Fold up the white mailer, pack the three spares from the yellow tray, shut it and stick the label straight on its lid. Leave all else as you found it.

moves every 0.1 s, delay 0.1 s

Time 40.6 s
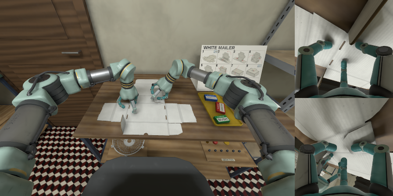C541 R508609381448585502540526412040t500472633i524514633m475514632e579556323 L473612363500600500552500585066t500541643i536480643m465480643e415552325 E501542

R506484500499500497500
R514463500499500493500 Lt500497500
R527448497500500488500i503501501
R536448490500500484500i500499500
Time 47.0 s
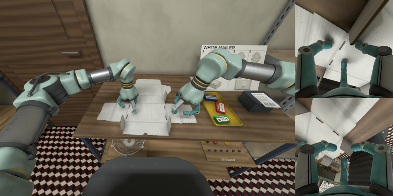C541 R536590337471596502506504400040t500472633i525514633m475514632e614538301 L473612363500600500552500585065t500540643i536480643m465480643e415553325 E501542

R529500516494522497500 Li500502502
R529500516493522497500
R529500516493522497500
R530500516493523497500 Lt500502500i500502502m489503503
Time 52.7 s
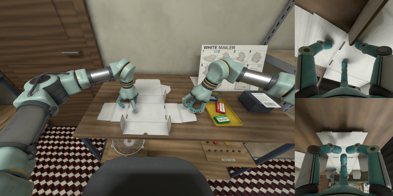C541 R554603352471596502449486415014t500485633i513507632m487507632e617546299 L473612363500600499552501586066t500540643i535479643m463481643e415553325 E501542

Lm491498503
Li499504501
Lt500501501
Lt500501500m493500501
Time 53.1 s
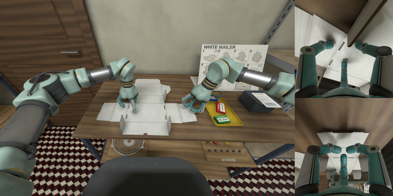C542 R554604352470596501449485415014t500485633i513507632m487507633e617546297 L473611362499600498552502586065t500540643i534482644m461479644e415552323 E501542

R500498497 L500506496t500501500i501500500m494500501
R500498497 L500515494502500499500i501499500m495499501
R500498497 L500520493502501499500i501498500m496499501
L500520494i501497500m496499501
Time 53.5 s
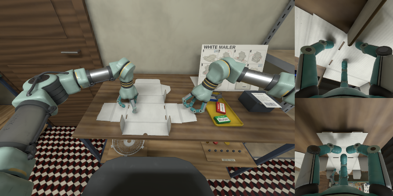C542 R554603351470596502449486415014t500485633i513507632m487507633e618546297 L473612362500600500552500585066t500541643i536484643m462480644e414553323 E501542

R499499499 L499519495501500500500m496498502
hold
Li499496502m496497503
Li499495502m496496503
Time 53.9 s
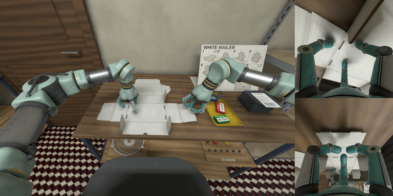C541 R554603351470596502449486415014t500485633i513507632m487507633e618546298 L473612363501600501552499585066t500541643i537484642m463481642e414553324 E501542

Li499494503
Li498494503m497496504
R498499500 Li498493503m497496504
R497498500
L498518496i497492503m497495504
Lt500501501
Li497491504m497495505
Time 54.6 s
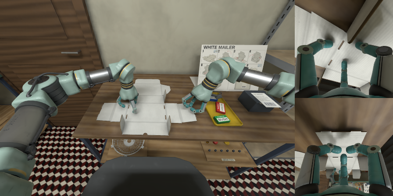C541 R554603351470596502449486415014t500485633i513507632m487507633e617546298 L473612363501600501552499585066t500540643i538483642m463480642e414553324 E501542

Li496490504
Li496490503m498495504
R500499500t500496500i503502500m497502500 Li496489503
R507498499500500501500t500487501i511506500m489507500 Lt500500499i495489502
R516498499500500503500i511506500 Li495488502
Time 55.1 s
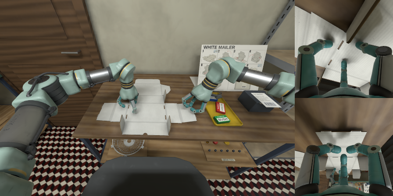C541 R554603351470596502449486415018t500482633i515508632m485508633e617546298 L473612363500600501553499585067t500541644i538482643m464479643e414553324 E501542

R521509499500501504500t500492500i508505500 Li494488502
R522522499500500504500 Li494487502
R514530499
R505530500 Lm498495504
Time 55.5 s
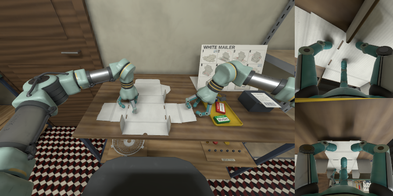C541 R561608351466594502450483415040t500472633i524514633m476514633e622549293 L473612363500600501553499585067t500541643i535478643m464480643e414553324 E501542

R496521500
R491511500
R486504500 Li498492502
R483500500 Li498493502m498495503
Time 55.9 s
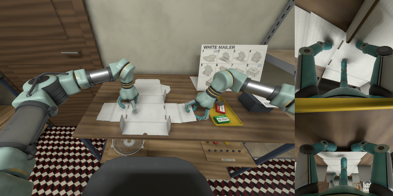C541 R559614351466594502450483415040t500472633i525514633m476514633e621552294 L473612363501600501553499585066t500541643i534477643m464480643e414553324 E501542

R481498501500501502500 Li499493502
R481495501500501504500
R483485501500500508500 Li499494502
R483475500500500511500 Li500494502
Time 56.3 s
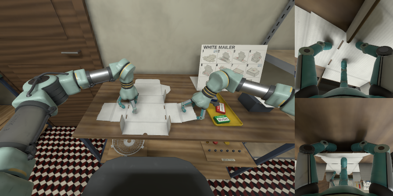C541 R553612351462593502450481415040t500472633i525514633m476514633e619553296 L473612363501600501552499585066t500541643i534478643m464480643e414553324 E501542

R482467501501500512500
R478464501501500511500 Li500495502
R473463501 Li501495502
R466464501t500501499i499500500 Lm497494503
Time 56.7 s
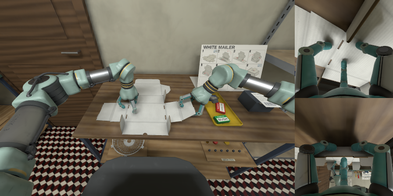C541 R547601352451587503453476415041t500472633i525514633m476514633e619552296 L473612363500600501552499585066t500541643i535478643m465480643e414553324 E501542

R458466501500500496500 Li501496502
R453470501499500491500
R450476502499500487500
R451480502499500486500
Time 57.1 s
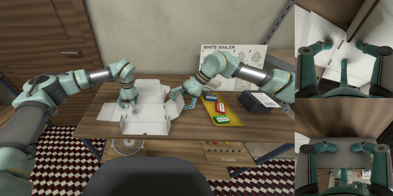C541 R533591352457590502451479415040t500472632i524514632m476514633e610544305 L473612362501600501552499585066t500541643i535478643m465480643e414553324 E501542

R459470502499500488500 Li501497503
R470457501500500490500t500500501e462457517 Li502497503m496493504
R483449501500500491500e470454508
R490452497501499491500
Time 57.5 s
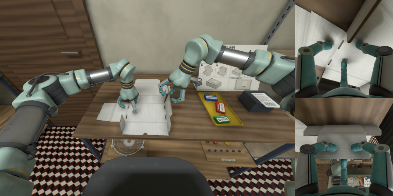C541 R522579353469595502449485415040t500472633i524514633m476514633e597532312 L474612362501600501552499585066t500541643i534478643m465480643e414553324 E501542

R489469484503495489500
R484487469506490487500 Li503497503
R479500457509486486500 Lm496492503
R477505452510484485500 Li503498503
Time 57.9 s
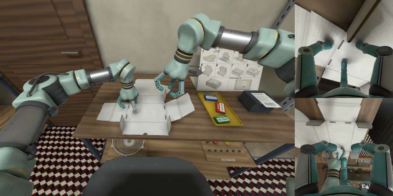C541 R519572345482598505455496411040t500473633i524514633m476514633e592522312 L474612362501600501552499585066t500541643i535479643m465480643e414553324 E501542

R475506450510484485500
R472509450509483485500
R464515454507484488500 Lm495491504
R456522459505484490500 Li504498504
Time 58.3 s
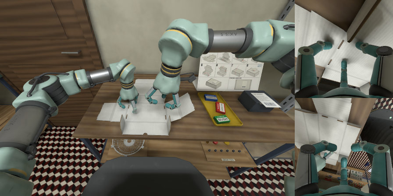C541 R510575329497599514474513404040t500473633i524514633m476514633e581515314 L474612362500600501552499586066t500541643i535479643m465480643e414553324 E501542

R449528467501486494500
R445533474499487496500
R446538479497489498500
R450544483497490499500 Lm495490503
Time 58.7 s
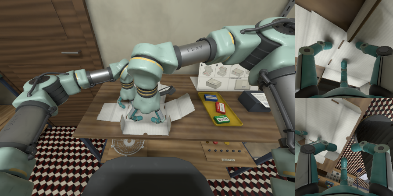C541 R495584320501599515488515402040t500473633i524514633m476514633e566516319 L474612363500600501552499586065t500541643i535479643m465480643e415553324 E501542

R464553489498493500500 Li505499503
R478557495499496500500 Lm494489503
R490544498 Li506499503
hold
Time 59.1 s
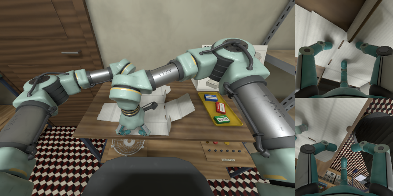C541 R484603317501599513496513401040t500473633i524514633m476514633e550529324 L474612362500600501552499586066t500541643i534479643m465480643e415553324 E501542

hold
Li507499503
hold
Lm494488503
hold
Li508500503
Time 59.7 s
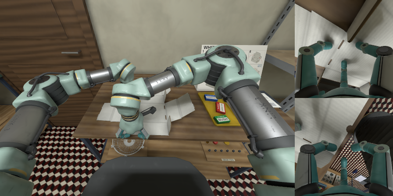C541 R483605317500599513496513401040t500473633i524514633m476514633e549531325 L474612362500600501552499586066t500541643i535479643m465480643e415553324 E501542

R500500501
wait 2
R501506501499499500500t500505500i496498500m504497500 Li508500503m493487503
R501512502 Li509500503
R502517503i496497500m504497500
R501518504500499500500t500503500i496497500m504498500
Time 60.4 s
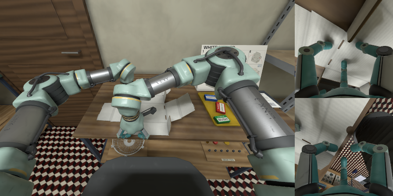C541 R484608317500599512496512401032t500477633i521512633m479512633e550533325 L474612362500600501551499586066t500541643i535479643m465480643e415553324 E501542

R501518504t500503500
R500517505t500503498i494497497m506497497 Lm493486503
R500513505t500501500i499500500m501499500 Li509501503
R499509505t500503498i494497497m506497497 Li510501503
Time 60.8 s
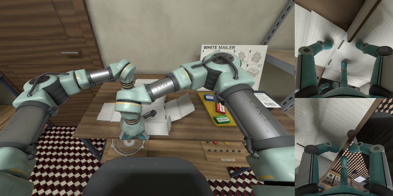C541 R484613318500599512497512401024t500480632i517510632m483510632e550536326 L474612362500600501551499586066t500541643i535479643m465480643e415553324 E501542

R500505505t500500501i501501502m499501502 Lm492486503
R500503504i502501501m498501501
R500502504
R499501504
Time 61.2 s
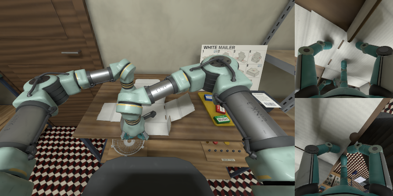C541 R484615320500599512497512401021t500481632i516509632m484509632e550538326 L474612362500600501551499586066t500541643i535479643m465480643e415553324 E501542

R499501504t500499501
R500500505t500498501i501500501 Li510501503m491485503
R500497505 Lm491485504
R500494505502500500500m498499501
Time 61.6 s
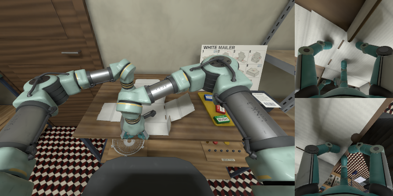C541 R484615321500599512497512401024t500481632i517511632m483511632e550538326 L474612363500600501551499586066t500541643i535479643m465480643e415553324 E501542

R499491505504500500500i502498501 Li511501504
R499489506506500500500 Li511501503
R499488506506500500500t500501500i502496500m499496500 Lm490484503
R499488507506500500500
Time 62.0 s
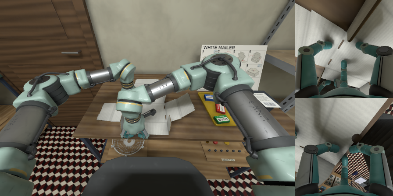C541 R484613322500599515498515401027t500479633i517514634m483513633e550536326 L474612363500600501551499586065t500541643i535479643m466480643e415553324 E501542

R499487508506500500500i501494499m499494499 Li511501503
R499485510507501500500 Lm489484503
R500483512508501500500i501493499m500493499 Lm489484503
R500482514509501500500i500492498m500492498
